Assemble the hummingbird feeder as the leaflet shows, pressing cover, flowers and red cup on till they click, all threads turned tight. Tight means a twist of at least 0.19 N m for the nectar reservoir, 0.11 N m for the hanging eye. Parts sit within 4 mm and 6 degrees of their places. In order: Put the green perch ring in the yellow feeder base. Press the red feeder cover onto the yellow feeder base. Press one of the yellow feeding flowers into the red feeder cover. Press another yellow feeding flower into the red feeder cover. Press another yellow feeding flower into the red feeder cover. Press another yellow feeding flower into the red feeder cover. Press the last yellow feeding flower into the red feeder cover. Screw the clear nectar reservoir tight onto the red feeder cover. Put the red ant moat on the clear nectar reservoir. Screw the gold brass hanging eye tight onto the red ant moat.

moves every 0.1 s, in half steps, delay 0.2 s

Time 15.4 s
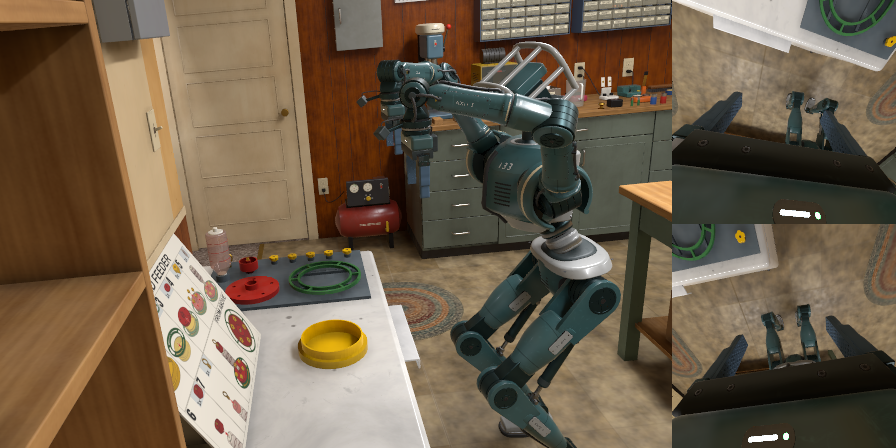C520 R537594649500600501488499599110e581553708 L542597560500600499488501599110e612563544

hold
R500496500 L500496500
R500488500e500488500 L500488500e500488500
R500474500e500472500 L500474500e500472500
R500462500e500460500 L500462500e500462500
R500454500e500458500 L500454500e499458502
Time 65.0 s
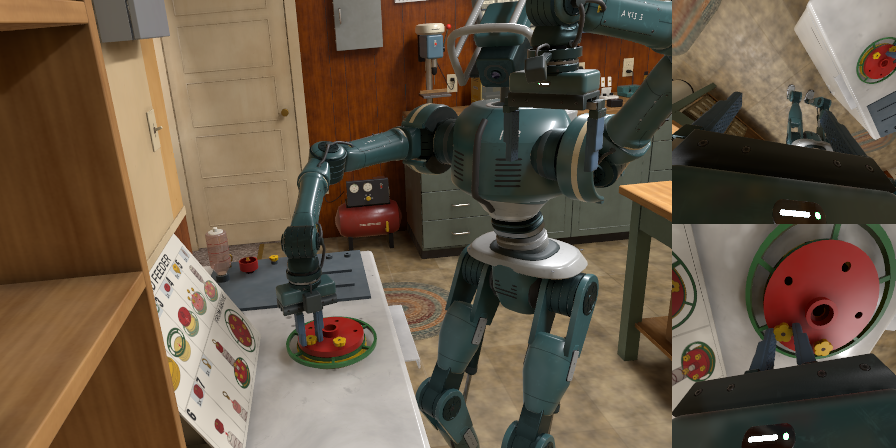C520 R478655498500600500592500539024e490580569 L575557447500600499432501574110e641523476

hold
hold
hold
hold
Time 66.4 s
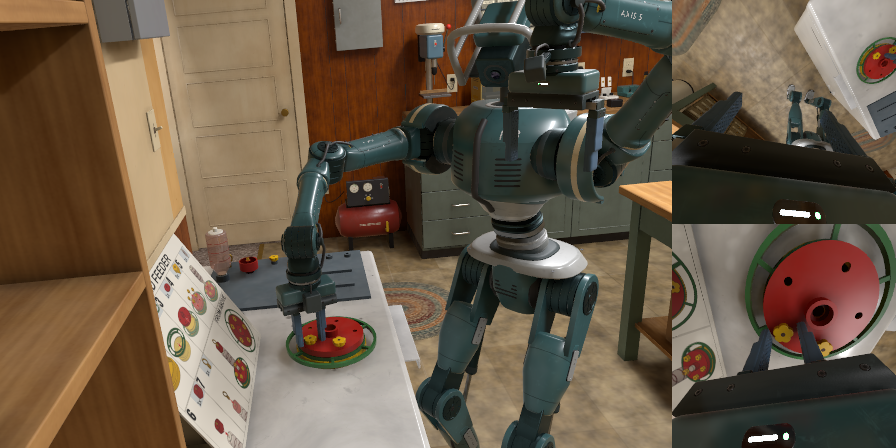C520 R477656498500600500592501539036e490580570 L575557447500600499432501574110e641523476

R499468507
R500458518
R499458541500498500500
R496468565500494500500e467464569
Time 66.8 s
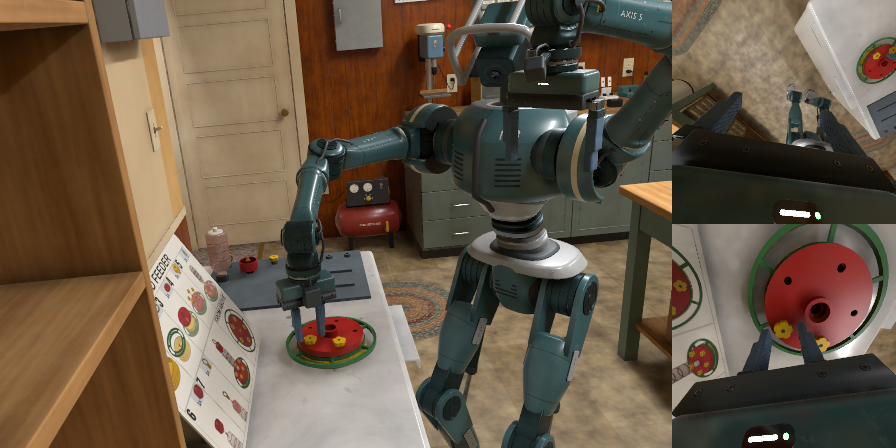C520 R477652498500600500592500539036e489577571 L575557447500600499432501574110e641523476

R494480590501492498500e464466588
R493488605501494498500e466470603
R492494613501494498500
R494496614501492498500
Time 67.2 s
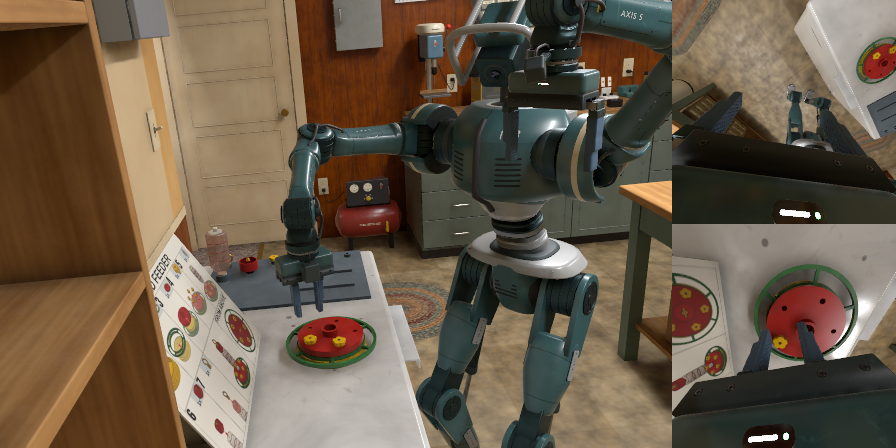C520 R477645512499600500591501542036e482570585 L575557447500600499432501574110e641523476

R494496614500492500500
R494498614500492500500
R494500614501492498500
R494502614501492498500
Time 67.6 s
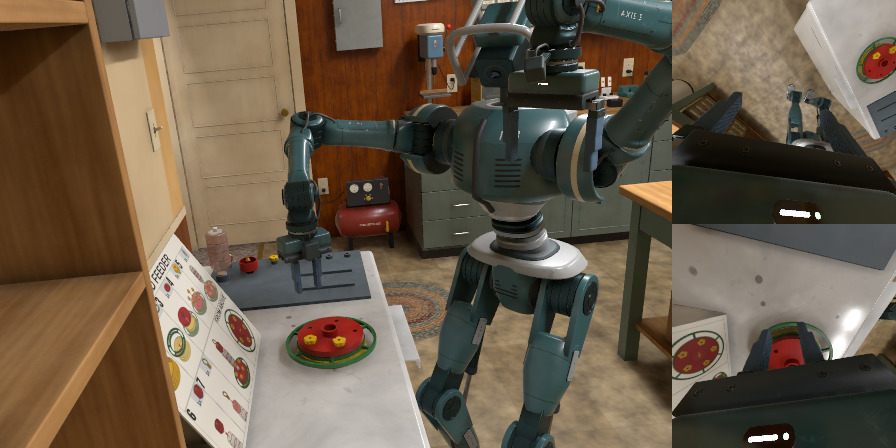C520 R475643536499600499588501547036e478567609 L575557447500600499432501574110e641523476

R491504614503492500500
R491506614503492500500e530512608
R492506613501492498500
R495506612501492498500
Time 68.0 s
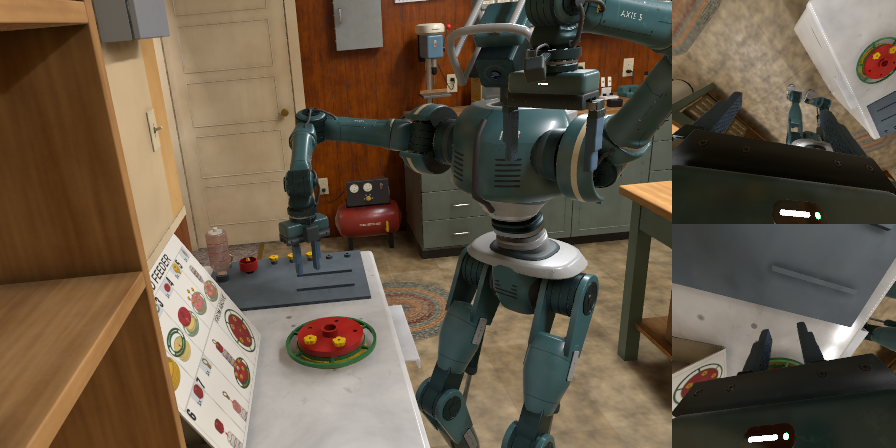C520 R474643564500600500585501553036e482570640 L575557447500600499432501574110e641523476

R494510614503494500500
R492512613502494501500
R492512613502492501500
R495514612503492500500
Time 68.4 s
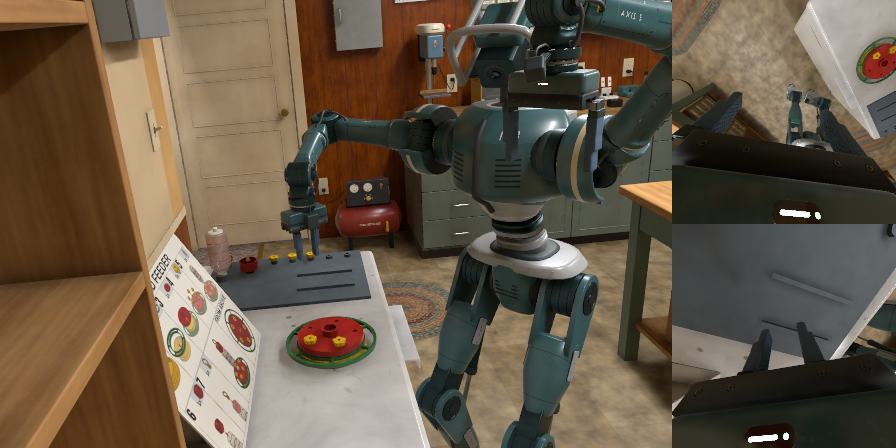C520 R472645589500600500582500558036e495578663 L575557447500600499432501574110e641523476

R494518608501492498500
R493520600501494498500
R496524578503496500500
R497528556502496501500e541522520
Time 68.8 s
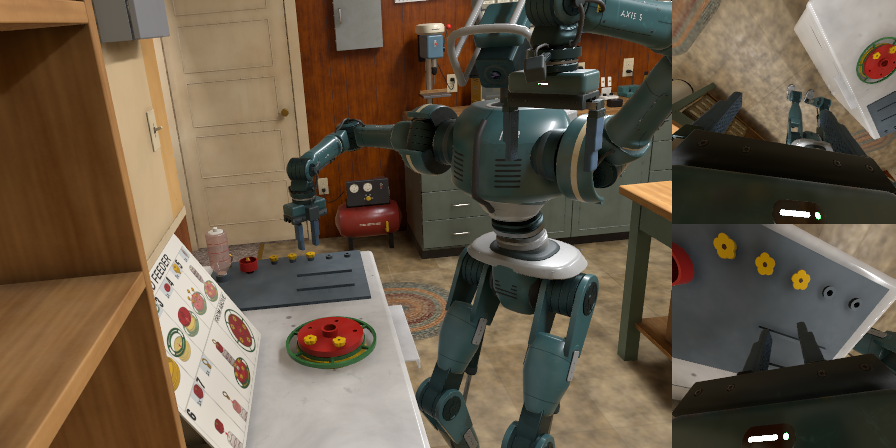C520 R471648613500600499578500562036e513588678 L575557447500600499432501574110e641523476

R496524529e522512511
R498518509e504504501
R500510500e495502496
Re499494502
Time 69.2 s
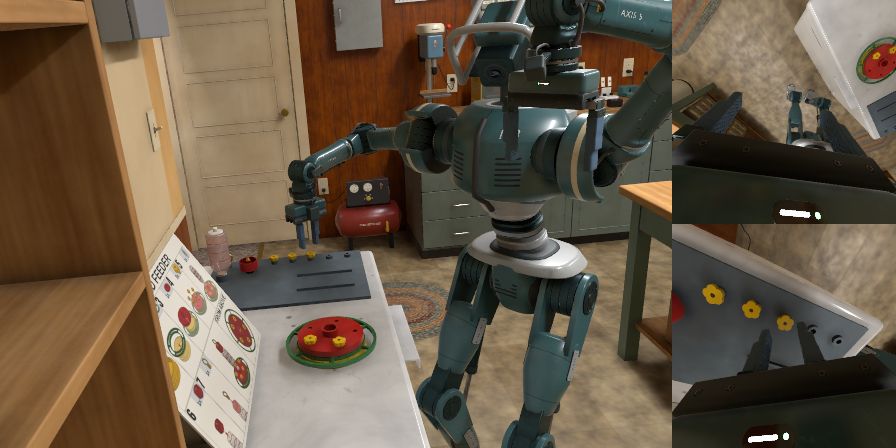C520 R470654623500600499577501564036e518590681 L575557447500600499432501574110e641523476

hold
R500500500
hold
hold
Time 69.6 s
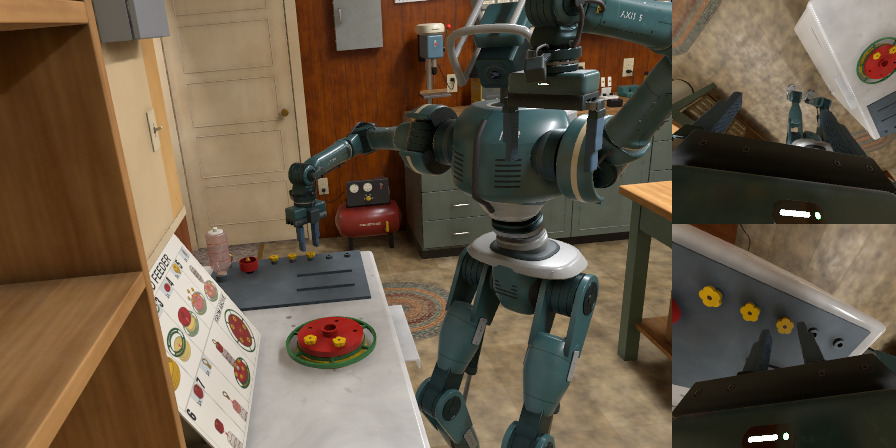C520 R470654623500600500577500564036e518590681 L575557447500600499432501574110e641523476

R502506501
R502514501
R502522501
R503526500
R503520500
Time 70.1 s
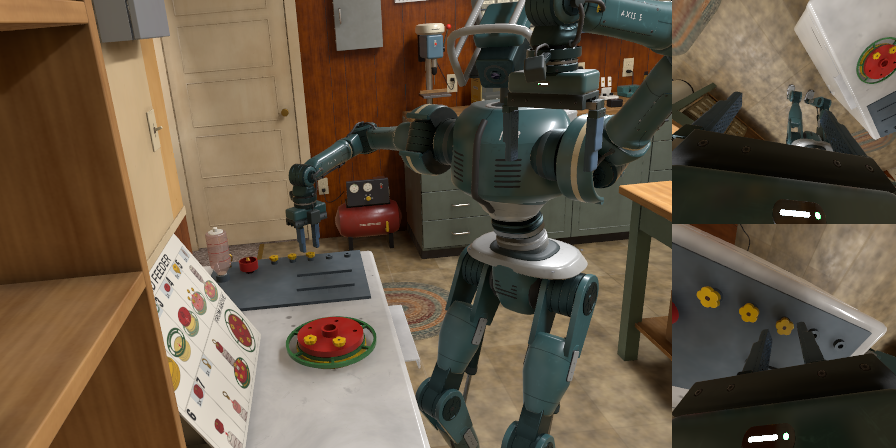C520 R470656623500600500577500564036e518589681 L575557447500600499432501574110e641523476

R500512500500502500500
hold
R500502500e497488500
R500502500500500500464e497488500
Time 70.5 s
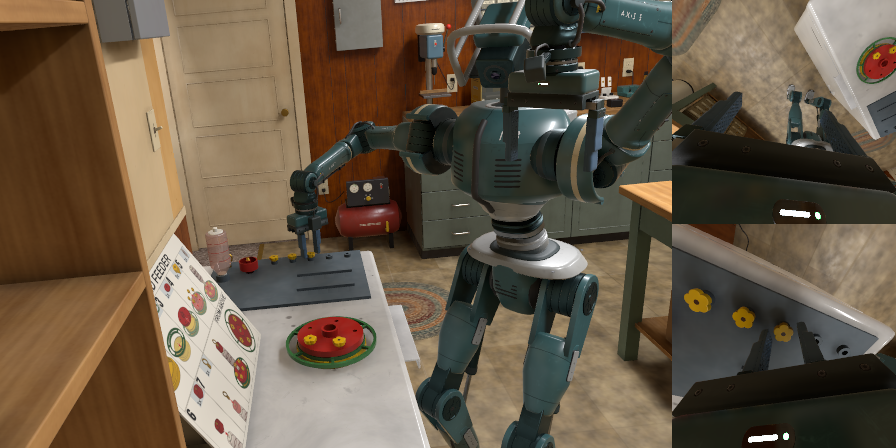C520 R471660623500600500577500564036e517589680 L575557447500600499432501574110e641523476

Re500500500
hold
hold
hold
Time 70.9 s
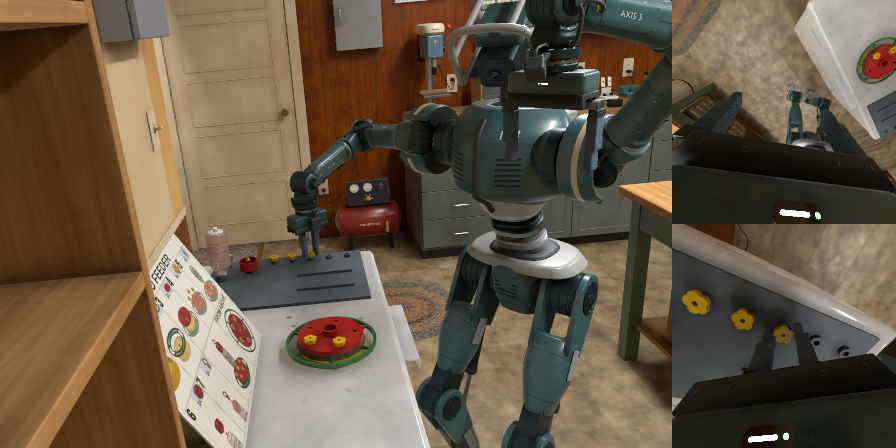C520 R471661623500600500577500563026e517588680 L575557447500600499432501574110e641523476

hold
R501492498
R501482496
R504470483
R510464461500502500500
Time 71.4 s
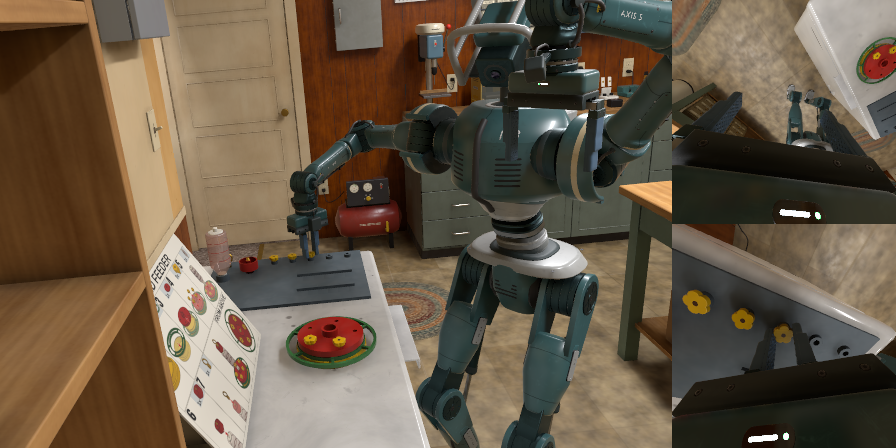C520 R471659623500600500577500563024e517588680 L575557447500600499432501574110e641523476

R515466434500506500500
R521474412500508500500
R525478398500506500500
R526480393498506499500
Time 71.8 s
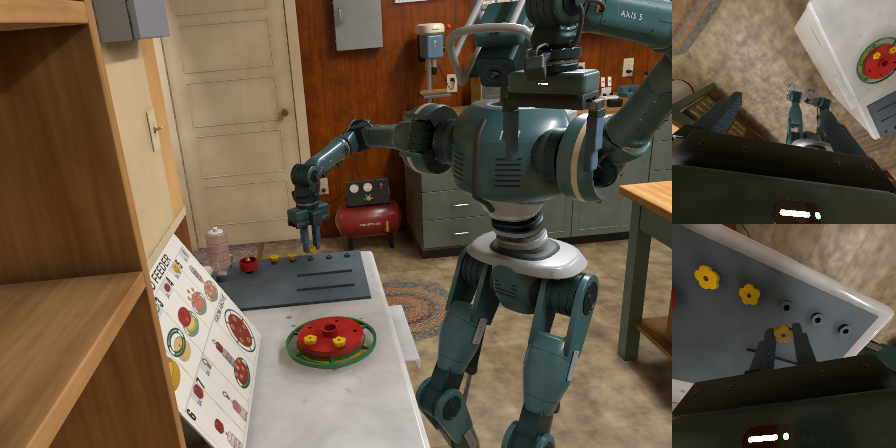C520 R473653615500600500579500562024e512586678 L575557447500600499432501574110e641523476

R528482392498508499500
R529486390500508500500
R529488390500508500500e432460404
R528488392497510500500e443460395
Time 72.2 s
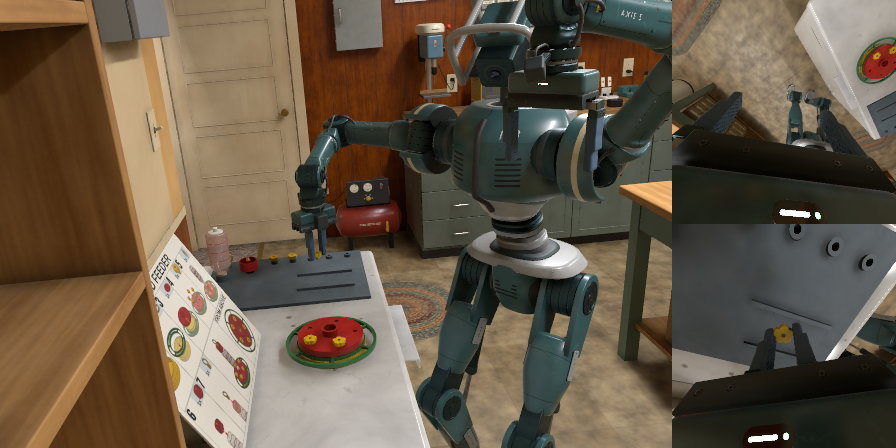C520 R479649592500600500582500557024e495579664 L575557447500600499432501574110e641523476

R526488390497510500500
R526490390498508499500
R528494392498508499500
R529496390497508500500
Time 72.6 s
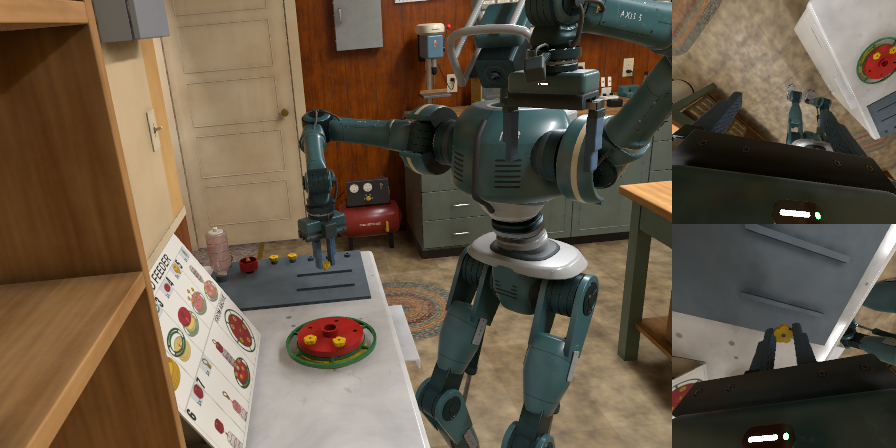C520 R485646568500600500586500552024e482571640 L575557447500600499432501574110e641523476

R529498390499508502500
R526498390500508500500e499492385
R528500392498508499500e509496386
R528502392497508500500e516502392
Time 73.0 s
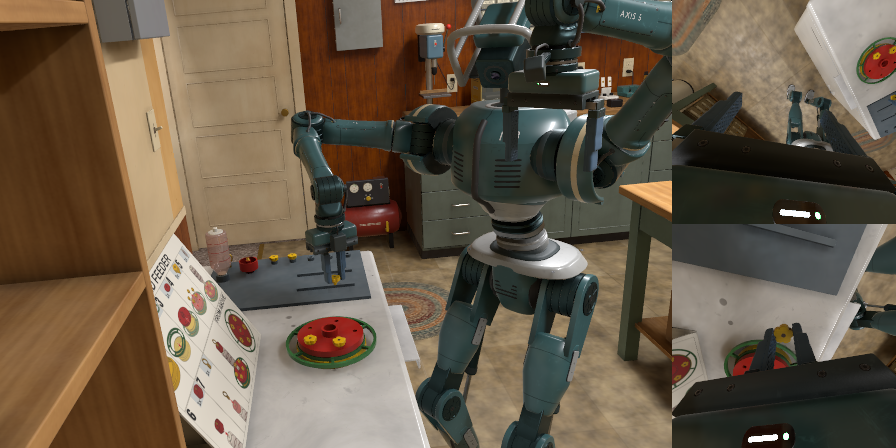C520 R491645544500600500589500546024e477568615 L575557447500600499432501574110e641523476

R527506396499508502500e524506396
R524510402499506502500
R520518422498504499500
R512524447498504499500
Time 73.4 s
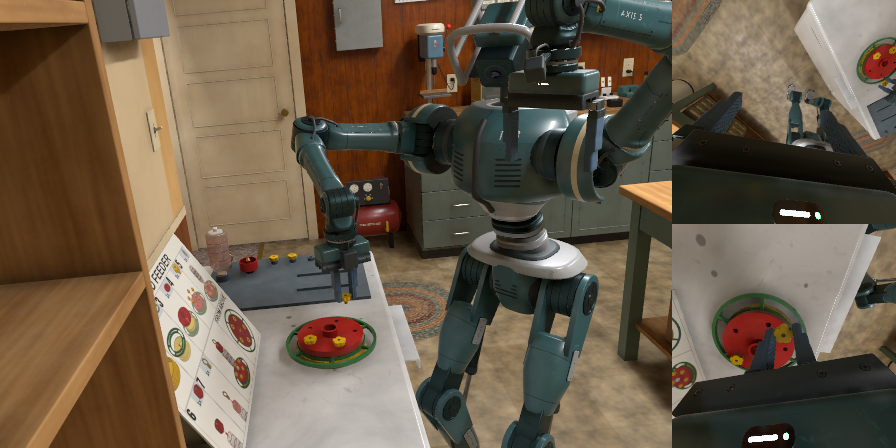C520 R497646520500600501592500540024e481568590 L575557447500600499432501574110e641523476

R504520474
R501514493
R497508500
R499506502
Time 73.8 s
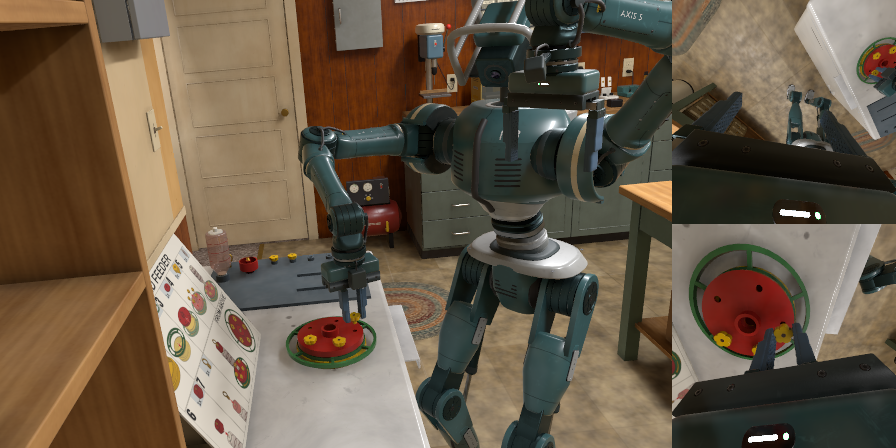C520 R500650508501600500593499538024e485572578 L575557447500600499432501574110e641523476

hold
hold
hold
hold
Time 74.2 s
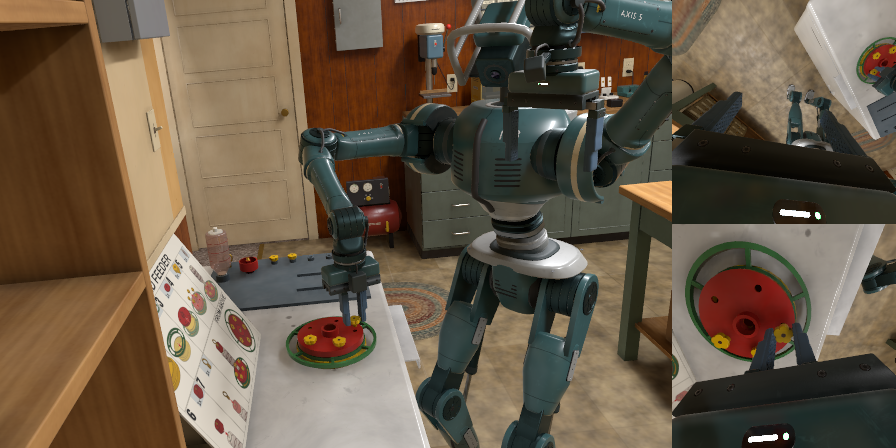C520 R500651508500600500593500538024e485573578 L575557447500600499432501574110e641523476

hold
R498506499
R497512500
R497514500
R500512500
R500514500
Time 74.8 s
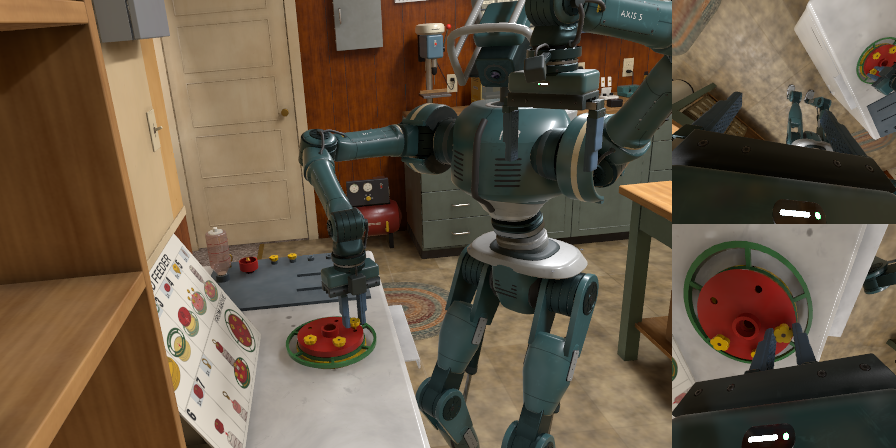C520 R500653508500600500593500538024e485574578 L575557447500600499432501574110e641523476

R500516500
R500520500
R500524500
R500528500
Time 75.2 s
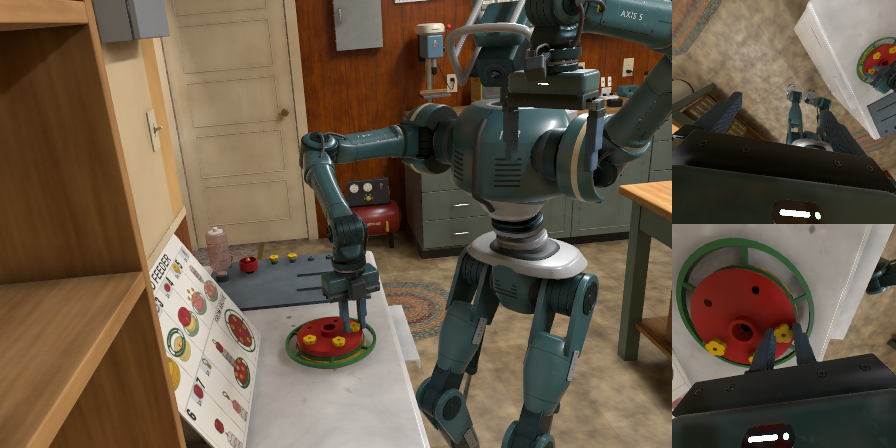C520 R500655508500600500593500538024e485575577 L575557447500600499432501574110e641523476

R500530500
hold
hold
R502526501
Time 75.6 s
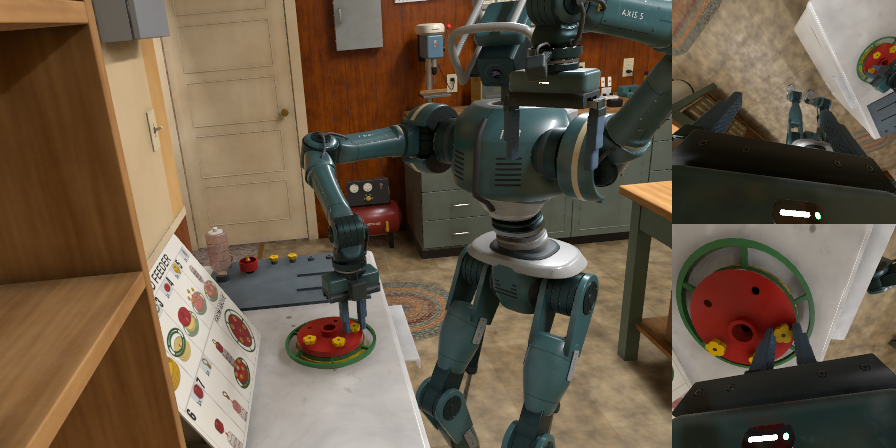C520 R500656507500600499593500538024e485576577 L575557448500600499432501574110e641523476

R502522501
R502512501
R502502501
R502496501
R500494500
R500492500
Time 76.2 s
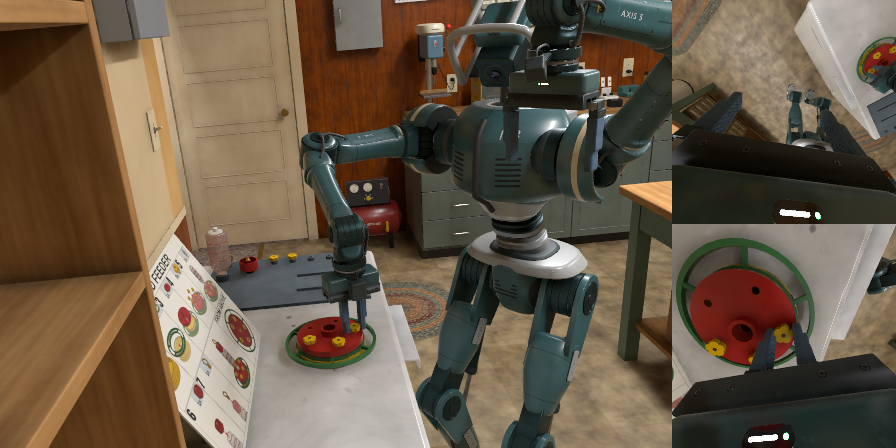C520 R500656507500600500593500538024e485576577 L575557447500600499432501574110e641523476

hold
hold
hold
hold
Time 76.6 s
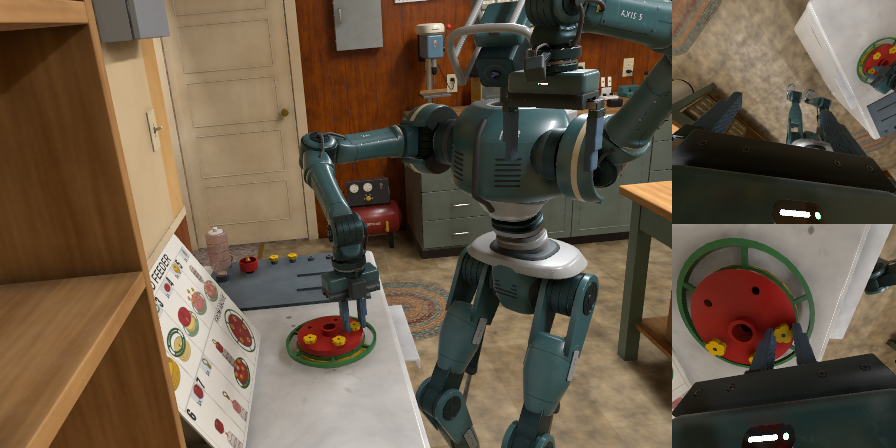C520 R500655508501600500593499538024e485575578 L575557447500600499432501574110e641523476

R500500500
R500504500
R500506500
R500504500500500503512
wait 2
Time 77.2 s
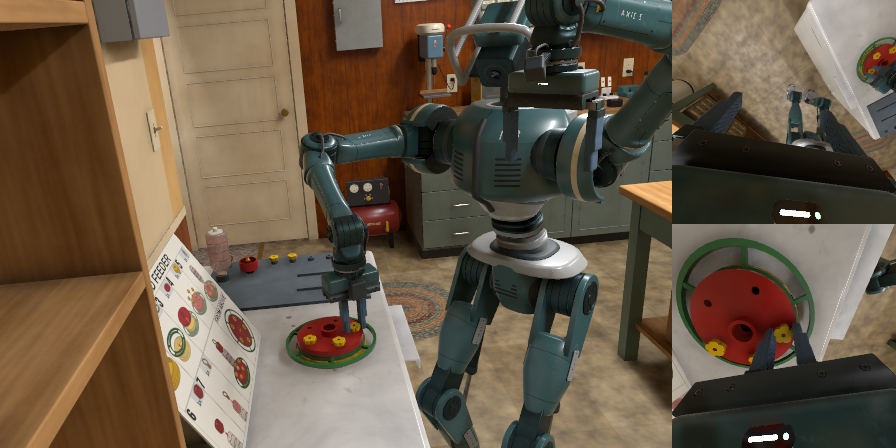C520 R500656508500600500593500538024e485576577 L575557447500600499432501574110e641523476

hold
R500500500
R500492500
R500482500
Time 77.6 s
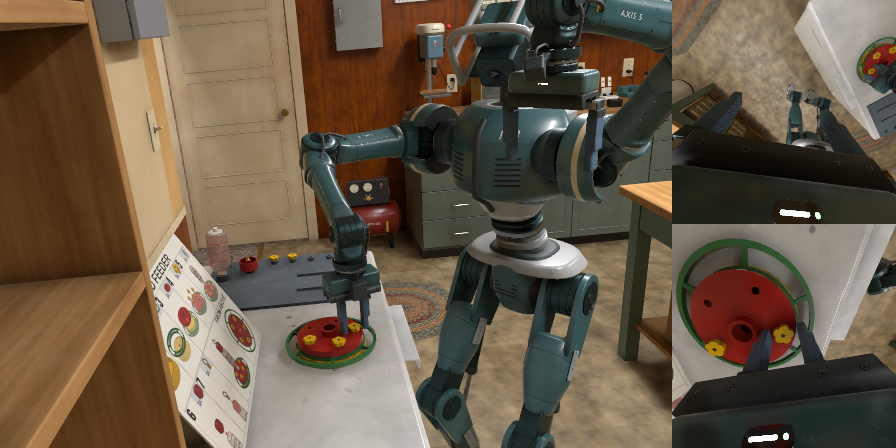C520 R500656508500600500593500538036e485575577 L575557447500600499432501574110e641523476

R497468503
R496456510
R489456531500498500500
R480462554500496500500
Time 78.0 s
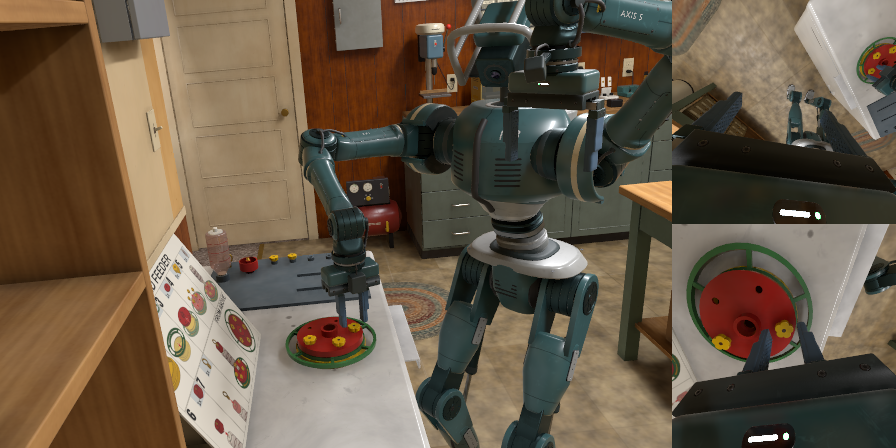C520 R500649509500600500593500538036e484572579 L575557447500600499432501574110e641523476

R470476577500494500500
R464486596501492498500e475480593
R461494603501492498500e479488604
R462496605500492500500e485498609
